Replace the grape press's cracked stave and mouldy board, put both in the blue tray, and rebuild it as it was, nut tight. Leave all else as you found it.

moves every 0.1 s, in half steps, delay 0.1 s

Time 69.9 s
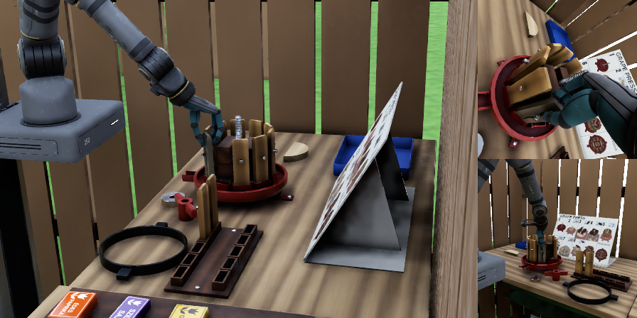C521 R477632632505599487594500534010t513525605i520548606m506548605e395532634

Rt500508498m500495499
Ri499500499
Rt500506499m499497499
Ri499498500
hold
hold
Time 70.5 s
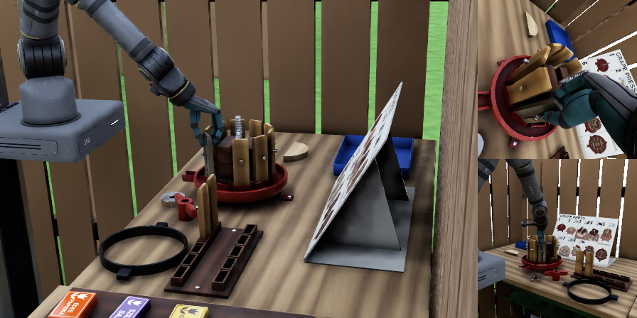C521 R477632632505599487594500534009t513526605i520548606m505547606e395532634

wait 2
R502500500
R502480500
R502454498e491472543
R501422490502502502500
R507402479504506502500
R514388465506508504500
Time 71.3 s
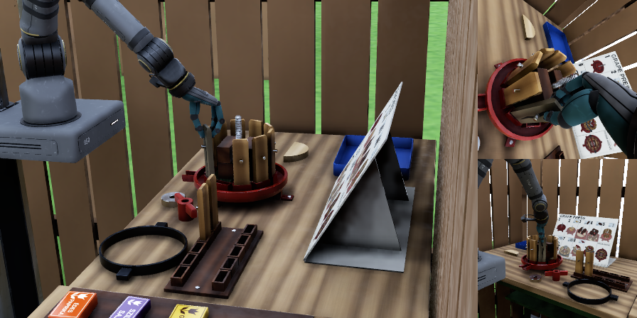C521 R477623631504599487594500534009t513526605i520548606m505547606e392527643

R525382458506510506500
R541382455511514507500
R557388460515520509500
R580408472521526509500
R600432491525530508500
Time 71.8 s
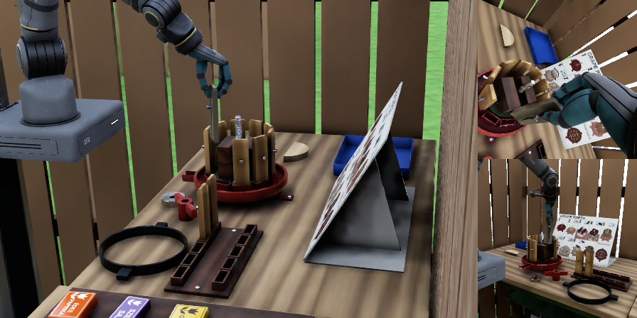C521 R485597622499600495597503524009t513526605i520548606m505547606e395526646

R611464514529532506500
R615492532530534504500
R612520550532534502500
R609540562532534498500
R603554571530534496500
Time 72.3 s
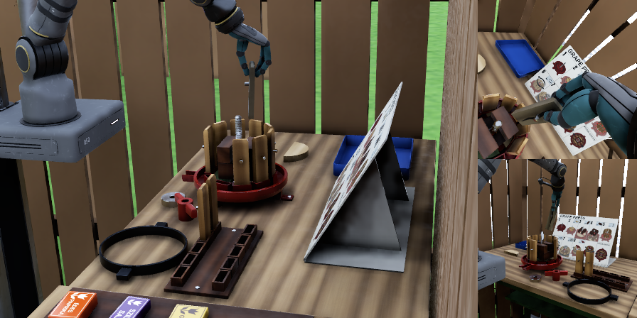C521 R509592628495598518600505500009t513526605i520548606m505547606e413537641

R596562575528532494500
R588568580527532492500
R580574580527530490500
R574578585525530490500
R568582585523528490500
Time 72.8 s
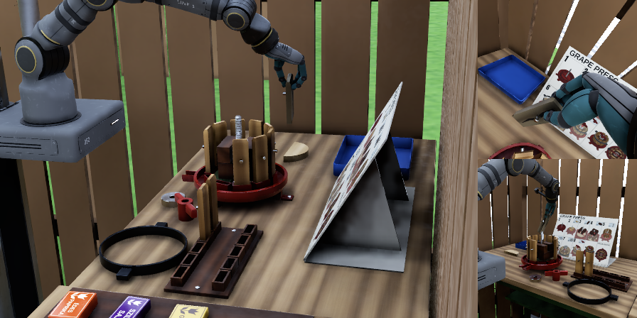C521 R529606646506592539597504477009t513526605i520548606m505547606e426548645

R562586588521528488500
R556588588521528486500
R551590591521528486500
R542588587519528487500
R529576574515524489500t500505499i500498499m500496498
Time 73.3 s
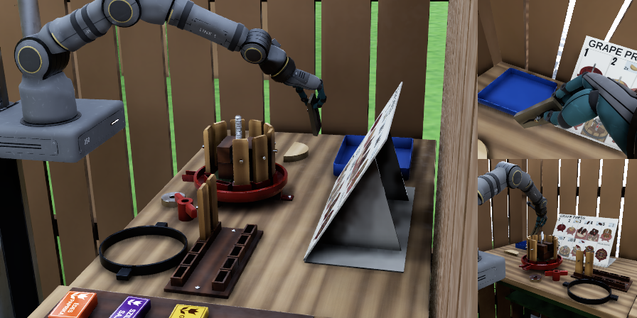C521 R543624666522584550591502458009t513526605i520548606m505547606e436559654

R516560553511520491500
R506538530
hold
R500506502
hold
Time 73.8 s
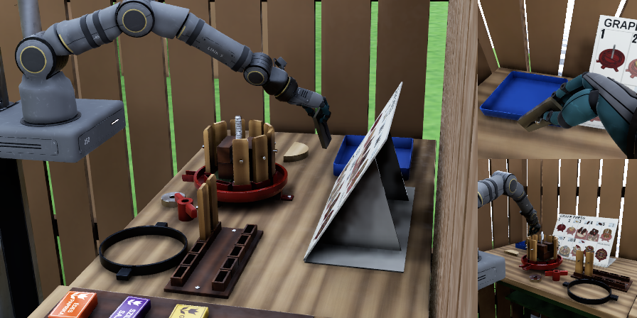C521 R546634675531579553586501449009t513526605i520548605m505547605e438563659

hold
B503503500
B511510500
B522521500
B532531500
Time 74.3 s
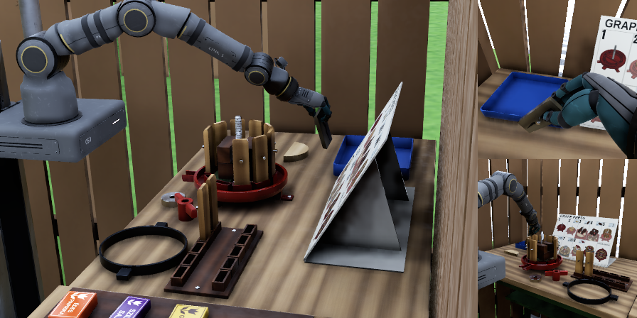C521 R549634677531579553586500449009t513526605i520548605m505547605e444563662

B538537501
B540539501
B538536500
B532530500
B522521500
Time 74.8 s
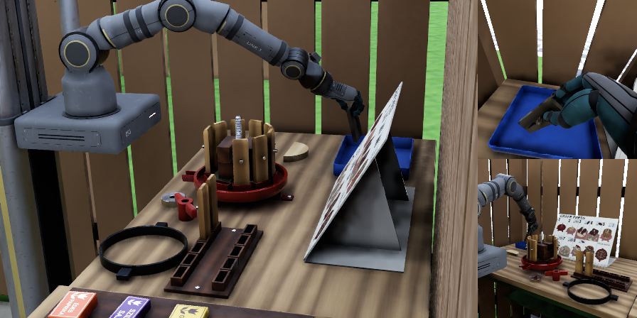C521 R574634690531579553586501449009t513526605i520548605m505547605e468563675

hold
hold
hold
hold
hold
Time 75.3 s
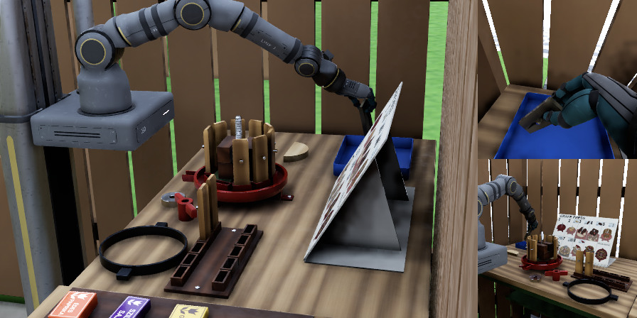C521 R578634693531579553586501449009t513526605i520548605m505547605e471563676

hold
R500524500
R502544500
R502562500
R502562498
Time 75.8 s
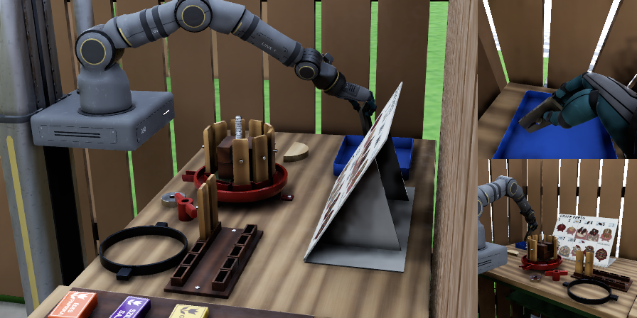C521 R579638693531579553586501449009t513526605i520548605m505547605e472567676

R495558492502500498500
R491550483504502498500
R484546473506502496500
R482544469506500496500
R482548469506500496500
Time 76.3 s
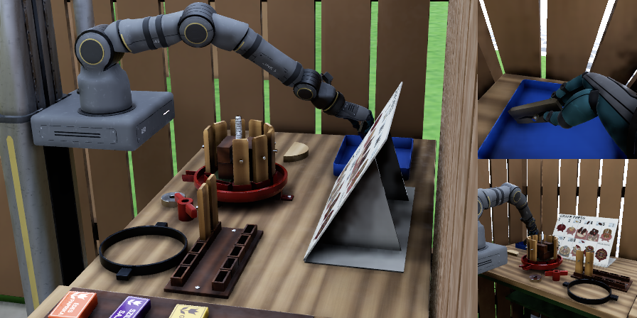C521 R577650690532577554586500448009t513526605i520548605m505547605e472574668

R484548473506500498500
R486548477506500498500
R489544481506500496500
R491540487506500496500
R493536490
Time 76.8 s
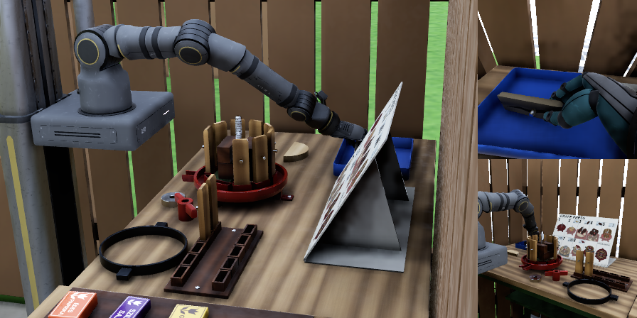C521 R574660685534574558586500448009t513526605i520548605m505547605e470584658

R496524494
R498512496502500500500
R500504498
hold
hold
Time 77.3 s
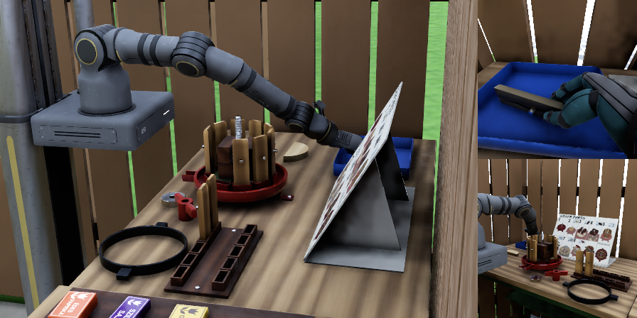C521 R573663684535573559586501448009t513526605i520548605m505547605e469587657

Rt500504499i500499500m500497499
Rt500501500i500499500m500499500
Rt500499500i500501500m500501500
Rt500499500m500501500
Rt500498500i500502500m500502500
Rt500498500i500503500m500503500
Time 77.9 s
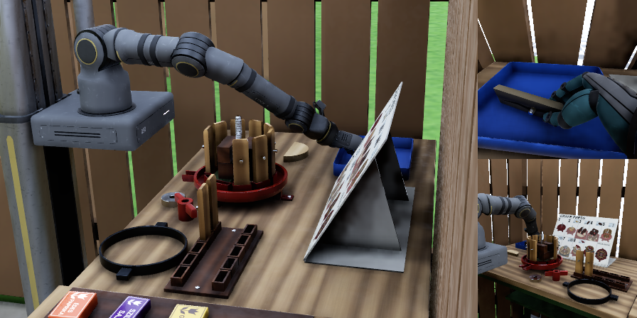C521 R573663684535573559586501448012t512524605i520549605m505548606e469587657

Rt500495500i500507500m500507500
Rt500494500i500510500m500510500
Rt500496500
Rm500505500
hold
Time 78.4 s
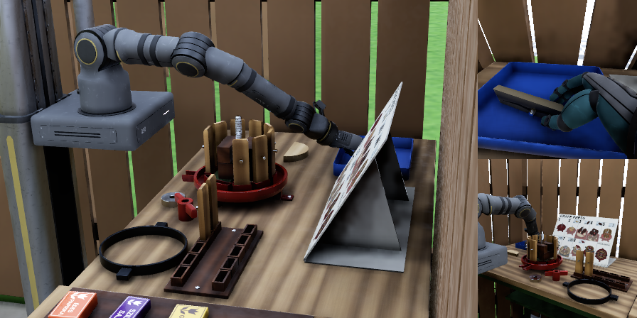C521 R573663684535573559586501448028t512518605i520559605m505559606e470587657

Rt500500499
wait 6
R498498498
R495476492
R491450485
R491426483
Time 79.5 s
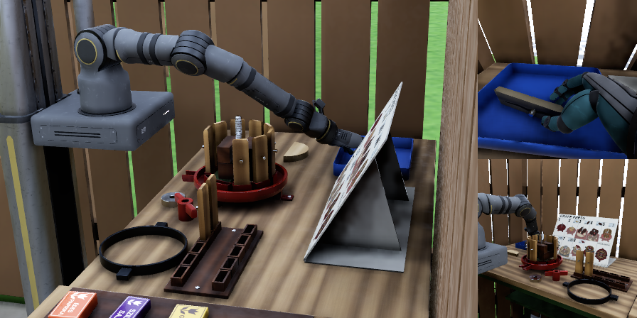C521 R573660683535573559586501448028t512518604i520560605m506559606e469584656

R493414488
R498406494
R500404498
R500414498
R500428500
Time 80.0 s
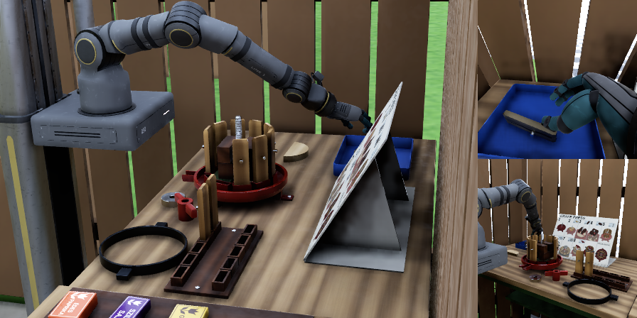C521 R572639681535573559586501448028t512518604i520560605m506559606e466566656

R498456500
hold
hold
hold
B499499500
